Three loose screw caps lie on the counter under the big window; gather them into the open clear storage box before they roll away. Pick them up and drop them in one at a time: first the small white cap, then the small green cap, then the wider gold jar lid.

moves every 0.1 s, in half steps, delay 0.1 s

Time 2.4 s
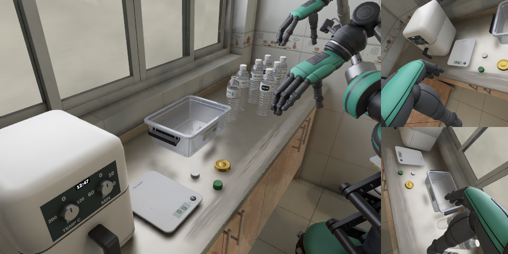C530 R592550482500600499401500486096t515488623i521606624m504606625r487607622l472604602e663553536 L565571395500600500599500516096t515512623i521394624m504394625r487393622l472396602e633558335

hold
E490507
E466524
E436545
E416559
E417559
E440543
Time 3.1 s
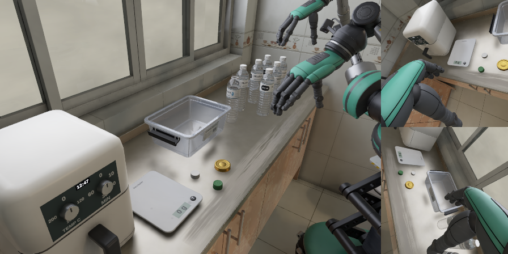C530 R592550482500600499401500486096t515488623i521606624m504606625r487607622l472604602e663553536 L565571395500600500599500516096t515512623i521394624m504394625r487393622l472396602e633558335

hold
hold
hold
hold
hold
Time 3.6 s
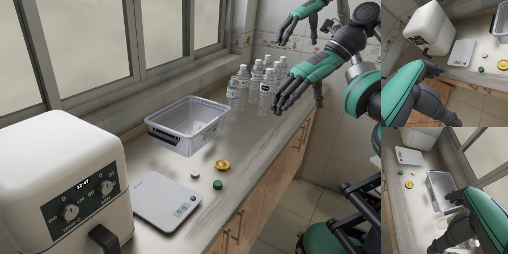C530 R592550482500600499401500486096t515488623i521606624m504606625r487607622l472604602e663553536 L565571395500600500599500516096t515512623i521394624m504394625r487393622l472396602e633558335

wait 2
R501500502
R498500508498502501500
R498502518496506501500
R497504531494508502500e511514512
R496506541491510501500e517520515
R496508548489512502500e519526518
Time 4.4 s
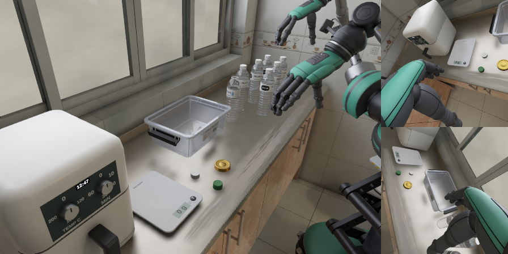C530 R592551485499600497401499489096t515488623i521606624m504606625r487607622l472604602e664555538 L564571395500600500599500516096t515512623i521394624m504394625r487393622l472396602e633558335

R493514555487514502500e516534523
R491518562486514500500e515540526
R490524564483514499500e512546526
R487532564481514501500e511554527
R483540557481512501500e505558526
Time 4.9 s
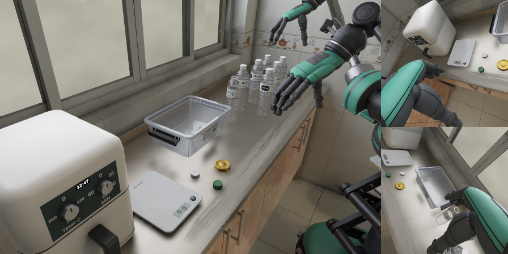C530 R590554499497599485400497501096t515488623i521606624m504606625r487607622l472604602e668564543 L565571395500600500599500516096t515512623i521394624m504394625r487393622l472396602e633558335

R480546549480510499500e498560526
R476552540481508496500e488562522
R470554527481504496500e482562519
R464560512483500497500e471560514
R462558494485496496500e464560512 L500498500
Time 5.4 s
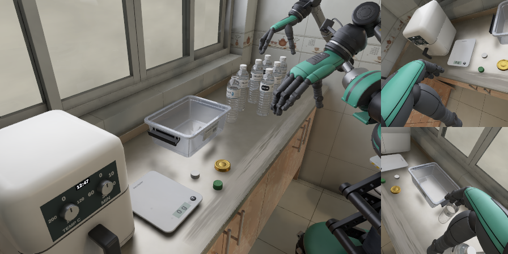C530 R584566511497594467400500509096t515488623i521606624m504606625r487607622l472604602e666580549 L565571395500600500599500516096t515512623i521394624m504394625r487393622l472396602e633559335

R460558476488494496500e454554507
R456552459491490497500e445546501
R455546443495488496500
R457542432499486496500e433528489
R462532422503484498500e435514486 Le503496501
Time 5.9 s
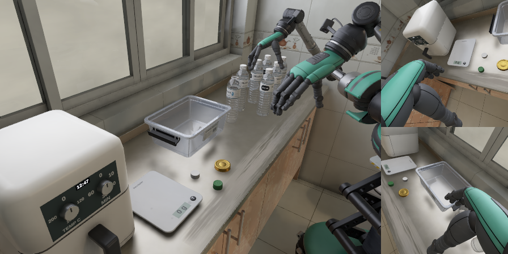C530 R574580504502590457400504503096t515488623i521606624m504606625r487607622l472604602e655592550 L565571395500600500599500516096t515512623i521394624m504394625r487393622l472396602e633559335

R468526416507484500500e438500483 Le503496501
R475520411511484502500e438492479
R477518412517484503500e441482477 Le502500499
R481514417518486505500e448474477
R488508424521488506500e456464474 Le502500499
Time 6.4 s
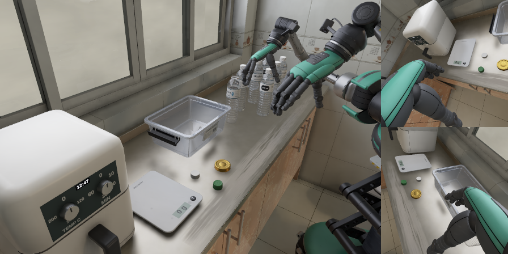C530 R566587484509593465401505489096t515488623i521606624m504606625r487607622l472604602e638593546 L565571395500600500599500516096t515512623i521394624m504394625r487393622l472396602e633558335

R492508431521490506500e466462474
R493508442522492507500e472460476
R494506451522494507500e477458477
R496504462520494508500e481464479
R498502468518496509500e487464480
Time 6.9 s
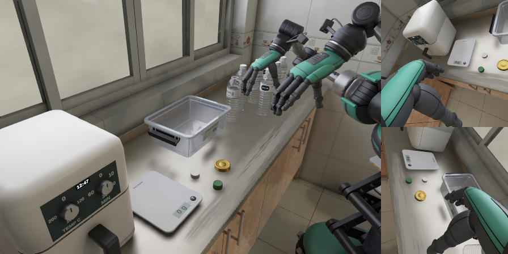C530 R563590468507598483402503482096t515488623i521606624m504606625r487607622l472604602e629583539 L564571395500600500599500516096t515512623i521394624m504394625r487393622l472396602e633558335

R498502475517498508500e492468484
R498502482516500506500e496470486
R498500489512500504500e498476489
R500500493508500504500e500482493
R499500496504500502500
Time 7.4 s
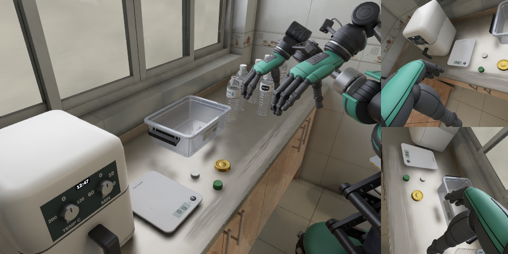C530 R562591463501600498402501480096t515488623i521606624m504606625r487607622l472604602e627575535 L564571395500600500599500516096t515512623i521394624m504394625r487393622l472396602e633558335

hold
hold
hold
hold
R503498501501500502500
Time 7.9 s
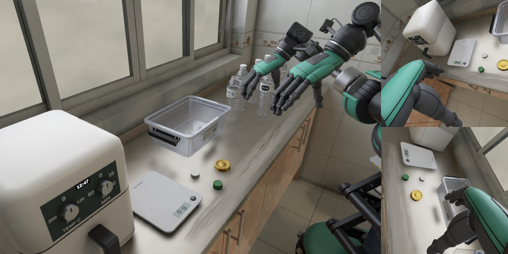C530 R561591462500600499402500480096t515488623i521606624m504606625r487607622l472604602e627574534 L564571395500600500599500516096t515512623i521394624m504394625r487393622l472396602e634558335

hold
R496502498t500504501i500497501m500496500r500496500l500497502
R482514488t500509501i500491501m500491500r500491500l500493504
R465528473t500511501i500489501m500488500r500488500l500491504
R446540455499498498500t500513500i500488500m500488500r500488500l501491504
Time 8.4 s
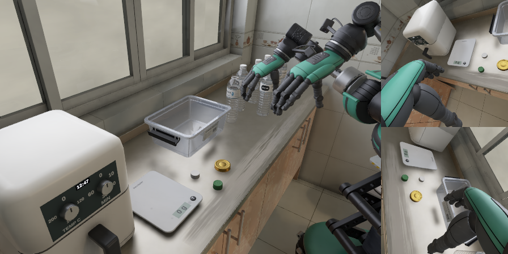C530 R559592461500600500402500480090t515494624i521599626m504600625r488600622l472600605e626574534 L565571395500600500599500516096t515512623i521394624m504394625r487393622l472396602e634558335

R431546440t500512500i500489500m500488500r500488500l501492503
R423550431500498500500t500507500i500497500m500498500r500494500e447490442
R421548428m500499500r500499500l500495501
R421546428499498503500t500502500i500497500m500497500r500498500l500497501
R419546429t500516499i500492500m500494500
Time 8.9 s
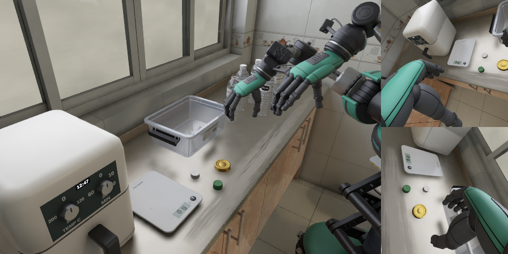C530 R541604446501600500402501479068t515507624i521590626m504590625r488589622l473588609e614572521 L564571395500600500599500516096t515512623i521394624m504394625r487393622l472396602e633558335

R418550432498498501500t500501500i500501500m500499500r500499500
R416554436i500499500m500499500r500499500e456514419
R418560442498498501500i500501500
R418566449499498503500
R420576459499498503500
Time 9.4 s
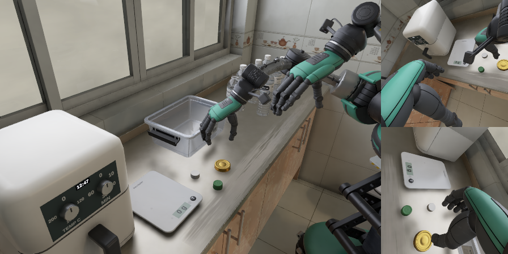C530 R521618430501600500403501477062t515509624i521586626m504586625r488586622l473588609e601576501 L565571395500600500599500516096t515512623i521394624m504394625r487393622l472396602e633558335

R426582472
R440580485
R455572494e489536462
R474554501
R489536502
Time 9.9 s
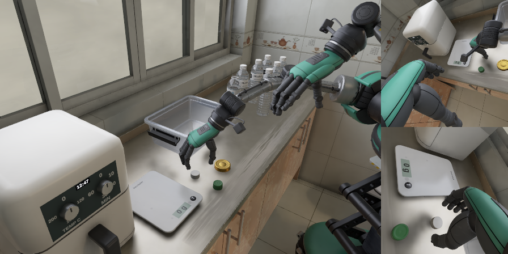C530 R505637425500600501403500476062t515508624i521586626m504586625r488586622l473588609e595587485 L564571395500600500599500516096t515512623i521394624m504394625r487393622l472396602e633558335

R497516502
hold
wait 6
Rt500504500i500497500m500496500r500496500l500497500
R499502503499500498500t500505500i500496500m500495500r500495500l500496500
R498508504t500505500i500496500m500495500r500495500l500496500
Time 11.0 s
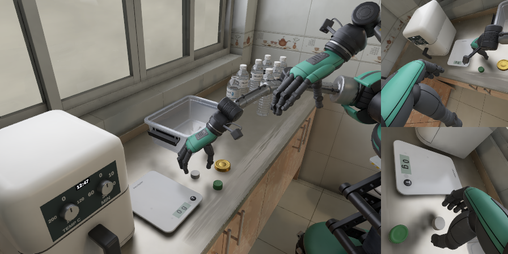C530 R505640426499600500403500477061t515509624i521585626m504585625r488585622l473587610e595589484 L565571395500600500599500516096t515512623i521394624m504394625r487393622l472396602e633558335

R496512505t500504500i500495500m500496500r500496500l500497500
R495510503t500505500i500498500m500499500l500497500
R495508503t499500500m500499500r500499500l500501500
R497508502t500504500i500497500m500498500r500499500l500499500
R498510504t500499500i500499500m500499500
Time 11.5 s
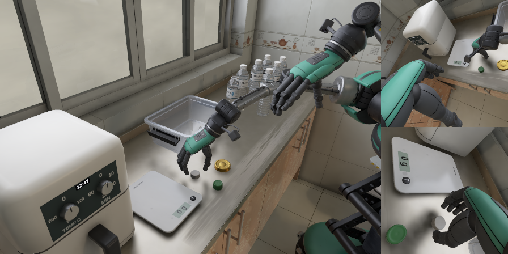C530 R504643427500600500403500477049t515516624i521580626m504580625r488579622l473582610e595590484 L564571395500600500599500516096t515512623i521394624m504394625r487393622l472396602e633558335

R499512503m500499500
R500512500t500499500
R502512499
R500510500
R500510500
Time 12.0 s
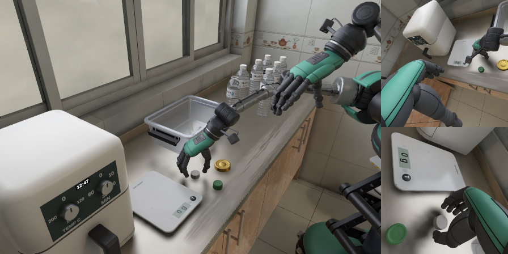C530 R503646427500600500403500477048t515515624i521579626m504578625r488579622l473581610e594592484 L565571395500600500599500516096t515512623i521394624m504394625r487393622l472396602e633558335

R500510500
R502512499
R501512502
R501512502
R500498500
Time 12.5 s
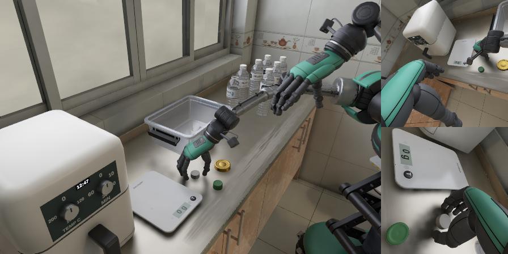C530 R503649427500600500403500477048t515515624i521579626m504578625r488579622l473581610e594593484 L565571395500600500599500516096t515512623i521394624m504394625r487393622l472396602e633558335

hold
Ri500499500
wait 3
Ri500499500m500499500r500499500l500501500
R501500502t500506500i500493500m500494500r500494500l500496500
Rt500512500i500488500m500488500r500488500l500490500
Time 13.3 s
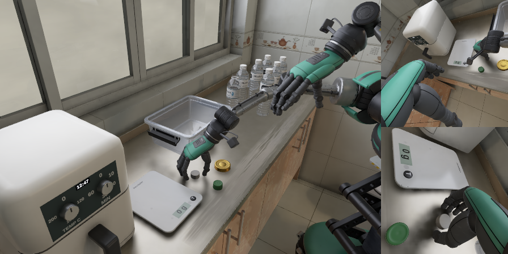C530 R503649427500600500403500477048t515515624i521578626m504578625r488579622l473581610e594593484 L565571395500600500599500516096t515512623i521394624m504394625r487393622l472396602e633558335

Rt500512500i500488500m500488500r500488500
Rt500506500i500493500m500495500r500495500l500490500
Rt500504500i500496500m500496500r500497500l500496500
Rt500503499i500498499m500498499r500494500l500493500
Rt501509497i500495498m500496498l500494500
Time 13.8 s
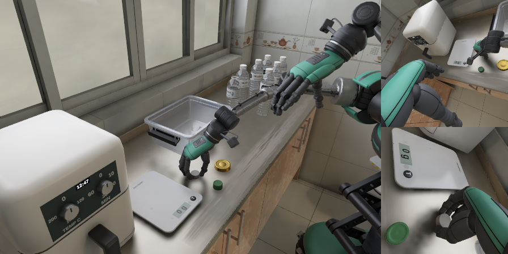C530 R503649427500600500403500477026t515526625i521565626m504567626r488567622l472568610e594593484 L565571395500600500599500516096t515512623i521394624m504394625r487393622l472396602e633558335

Rt501514496i500493498m500496498
Rm500495498
Rt500508498i500495499m500495499r500499500
hold
hold
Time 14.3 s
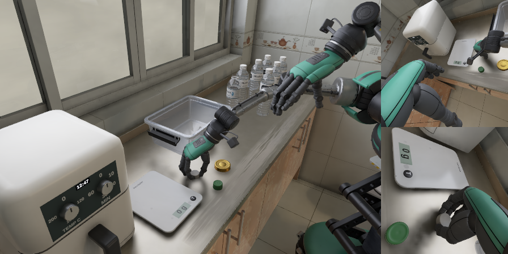C530 R503649427500600500403500477022t516528624i521563625m504567625r488561622l472562610e594593484 L565571395500600500599500516096t515512623i521394624m504394625r487393622l472396602e633558335

R500478500500498500500
R500452500
R499422503500492500500
R498404508500486500500
R494394521500480500500
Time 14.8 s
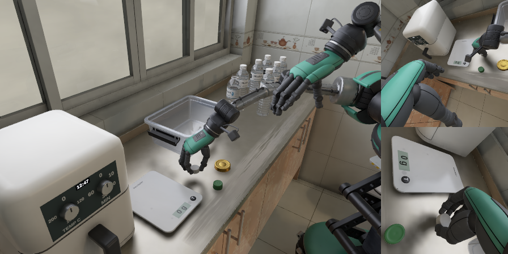C530 R503641427500600500403500474022t516528624i521563625m504567626r488560622l472562610e595591484 L564571395500600500599500516096t515512623i521394624m504394625r487393622l472396602e633558335

R492394532500478500500
R489404553500478500500e504466507
R487418571500480500500
R486444591500480500500
R486468601499480498500
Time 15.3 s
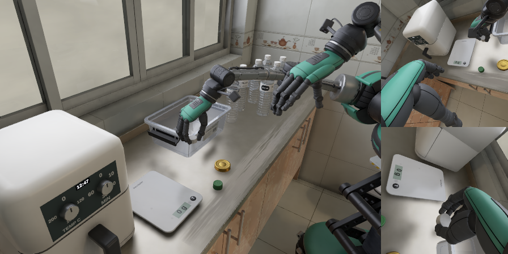C530 R501616437500600500409500458022t516528624i521563625m504567626r488560622l472562610e596583486 L565571395500600500599500516096t515512623i521394624m504394625r487393622l472396602e633558335

R486498608499480498500
R489524606500480500500t499509498m501495498
R494552595500480500500t499511498m501494498
R498568583500480500500t499508498i499496499m501495498
R503586565500480500500m500495498
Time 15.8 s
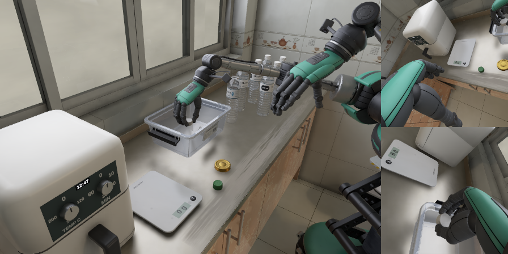C530 R499618463500600499418500443022t515528624i521563625m504567626r488560622l472562610e597587495 L565571395500600500599500516096t515512623i521394624m504394625r487393622l472396602e633558335

R504594550500484500500e506540534
R506594530500490500500
R506582516
R505562504
R502540503
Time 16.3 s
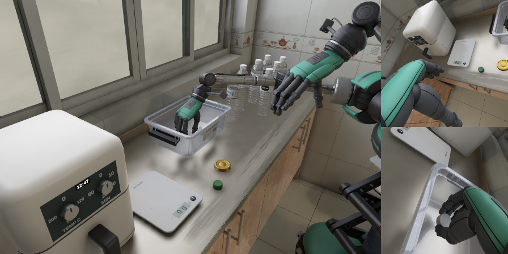C530 R500640474500600500425500434022t515527624i521563625m504567625r488560622l472562610e598597502 L565571395500600500599500516096t515512623i521394624m504394625r487393622l472396602e634558335

R502520499
hold
hold
hold
R501496502t500504499i500498499m500498499
Rt500501500i500499500m500499500
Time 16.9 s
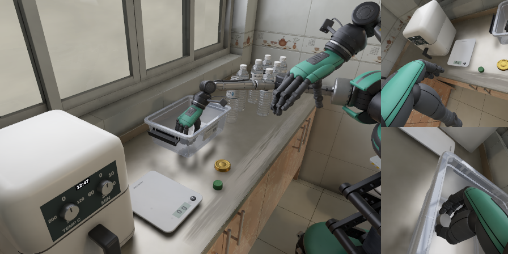C530 R500645474500600500425500434022t515527624i521563625m504567625r488560622l472562610e598600504 L565571395500600500599500516096t515512623i521394624m504394625r487393622l472396602e633558335

R500496500t500499500i500501500m500501500r500501500l500501500
Rt500499500i500502500m500502500r500502500l500502500
Rt500498500i500503500m500503500r500503500l500503500
Rt500497500i500503500m500503500r500504500l500504500
Rt500492500i500510500m500508500r500510500l500512500
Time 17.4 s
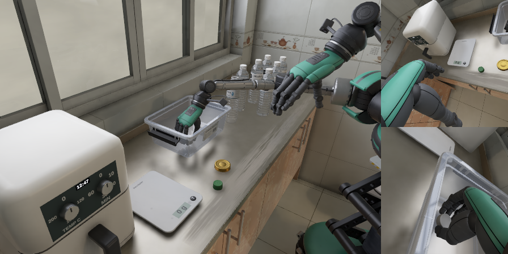C530 R500645474500600500425500434027t515525624i521565625m504569625r488562622l472564610e598599504 L565571395500600500599500516096t515512623i521394624m504394625r487393622l472396602e633558335

Rt500489500i500514500m500510500r500516500l499516500
Rr500514500l500513499
Rr500509500l501507499
hold
R500494500r500502500l500502500
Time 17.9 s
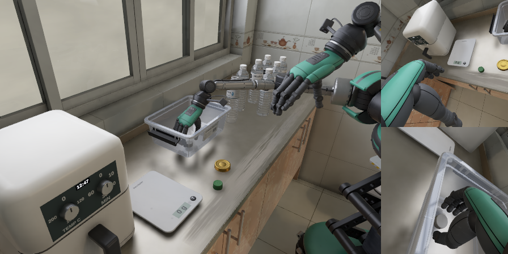C530 R500645474500600500425500434050t514514624i521579625m504580626r488579622l472581609e598599504 L565571395500600500599500516096t515512623i521394624m504394625r487393622l472396602e633558335

R500476500t500495500i500506500m500505500r500506500l500504501
R500450500500502500500
R498420497500510500500i500504500l500503500
R499400491500518500500m500502500l500502499
R502390474500522500500
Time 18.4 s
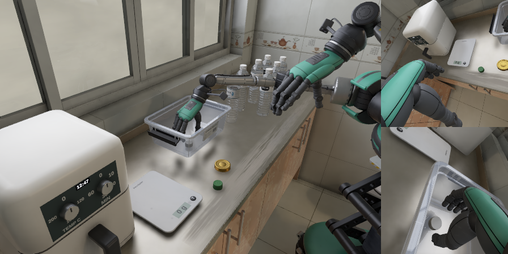C530 R499637474500600499423500436060t514509624i521585625m504584626r488585622l473586610e598596503 L564571395500600500599500516096t515512623i521394624m504394625r487393622l472396602e633558335

R506396455503524501500e503442486
R517416428503524501500
R528440409501526502500
R538470395500524500500
R541494391500524500500
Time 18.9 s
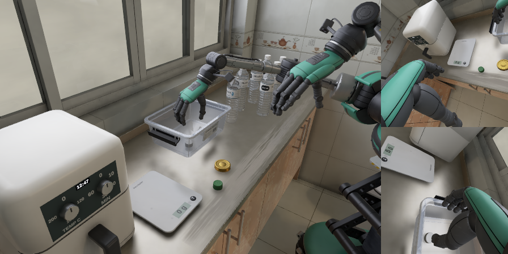C530 R502614461500600500412500453061t514509624i521585625m504585626r488586622l472588609e599584501 L565571395500600500599500516096t515512623i521394624m504394625r487393622l472396602e633558335

R543516392500524500500e501480483
R544530394500526500500
R546542400500526500500
R546556402497524499500
R542568412497522499500
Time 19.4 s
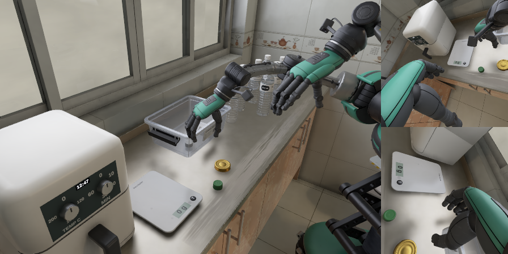C530 R512618434500600501404500473061t514509624i521585625m504585626r488586622l472588609e599580496 L565571395500600500599500516096t515512623i521394624m504394625r487393622l472396602e633558335

R538576420500518500500
R532576436500512500500e490514463
R524574453
R514556474
R507540488
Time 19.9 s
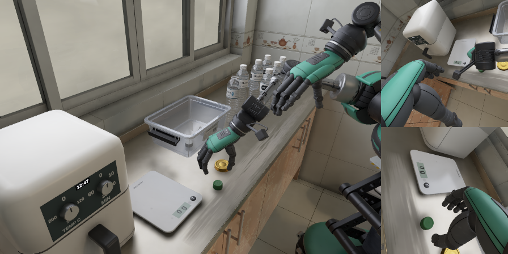C530 R520636415500600500401500485061t514509624i521585625m504585626r488586622l472588609e596584487 L565571395500600500599500516096t515512623i521394624m504394625r487393622l472396602e633558335

R503520498
hold
hold
R500498500
hold
R499508498t501506500i500494500m500495500r500495500l500494500
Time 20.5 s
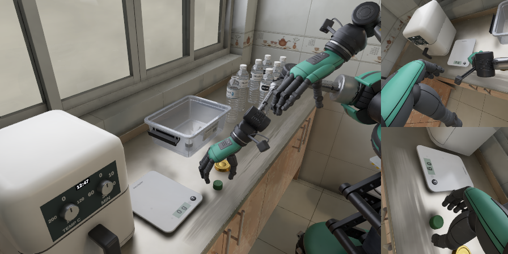C530 R521641414500600500401500485061t514509624i521585625m504585626r488586622l472588609e595586486 L565571395500600500599500516096t515512623i521394624m504394625r487393622l472396602e633558335

R498524497
R498534497m500495500r500495500l500494500
R497532499t500501500i500499500m500499500r500496500l500497500
R499518498t500505500i500497500m500498500
Rt500501500i500498500m500497500
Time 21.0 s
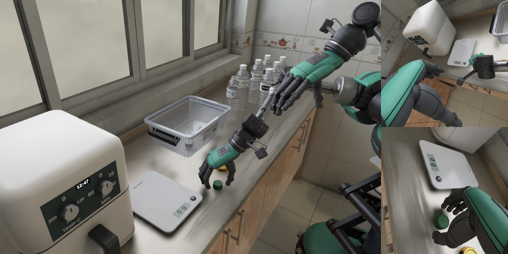C530 R521647413500600500401500485050t515514624i521579625m504580626r488579622l472580609e595589486 L564571395500600500599500516096t515512623i521394624m504394625r487393622l472396602e633558335

R502500499t500503500i500498500m500498500
Rt500509499i500495500m500496499
Rt499500500i500499500m500499500
Rt499500500i500498500m500497500r500497500l500496500
Rt500503500i500494500m500493500r500491500l500491500
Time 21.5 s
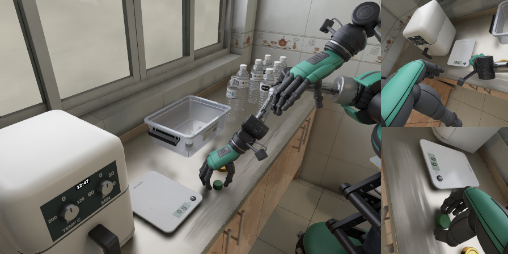C530 R521648413500600500401500485041t515520624i521575625m504576625r488578622l472580609e595589485 L565571395500600500599500516096t515512623i521394624m504394625r487393622l472396602e633558335

Rt500510500i500489500m500488500r500488500l500488500
Rt501504500i500498500m500499500r500494500l500495500
Rt500499500i500499500m500499500l500499500
Rt500498500i500499500m500499500r500496500l500497500
Rt500505499i500495499m500495499r500496500l500497500
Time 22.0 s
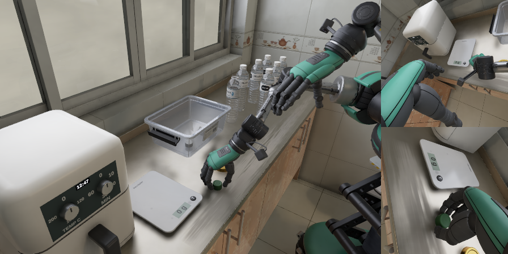C530 R521648413500600500401500485031t515524624i521569625m504570625r488568622l472570609e595589485 L565571395500600500599500516096t515512623i521394624m504394625r487393622l472396602e633558335

Rt501512498i500492499m500495499
Rt500503500i500498500m500497500
Rt500502500m500498499r500497500l500497500
Rt500507498i500497499m501496498
Rt501514496i500494498m501495498
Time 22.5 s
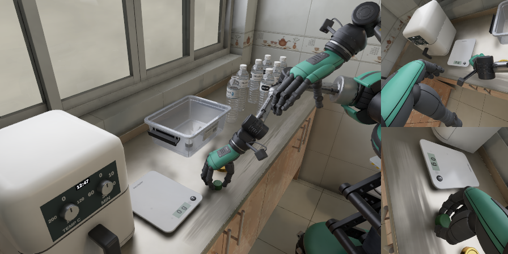C530 R521648413500600500401500485025t516526624i521565625m504567625r488563622l472565609e595589485 L565571395500600500599500516096t515512623i521394624m504394625r487393622l472396602e633558335

hold
Rt500513497i499494498m500493498r500499500l500498500
hold
Rt499507498i500496499m500494498
hold
